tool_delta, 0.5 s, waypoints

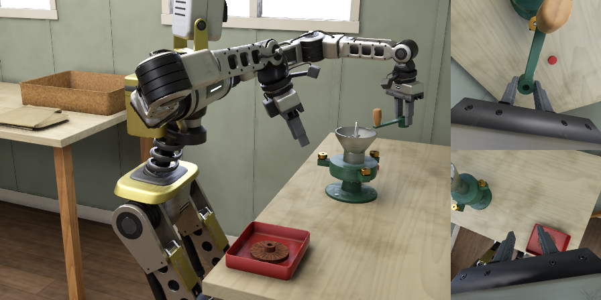R 172 361 1162, 42 91 7, 16 0 -99, 46. L 542 426 1549, 11 99 5, -40 0 92, 31. Base. Camera 1425, 0 32 95, 100 0 0

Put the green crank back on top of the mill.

R499500500 L637481414497512459488 B500500500
